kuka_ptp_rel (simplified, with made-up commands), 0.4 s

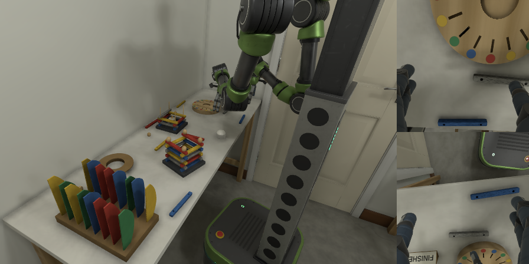R joints 14 -20 136 -36 -95 -125, 322 -346 903, 0 0 -100, -20 98 0, 126, tips 0 -75 145, 12 74 147, -12 74 147. L joints -47 23 78 22 -67 144, 455 -229 847, 1 1 -100, 18 -98 -1, 126, tips 0 75 145, 12 -74 147, -12 -74 147. Torso joints 635. Base. Camera -204 877 1381, 52 -70 -50, -78 -62 5

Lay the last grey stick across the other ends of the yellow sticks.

R: PTP_REL {A1 -0.15, A2 -0.04, A3 0.07, A4 -0.09, A5 -0.08, A6 0.09}
L: PTP_REL {A1 -3.14, A2 8.92, A3 -17.52, A4 0.34, A5 9.01, A6 -0.66}
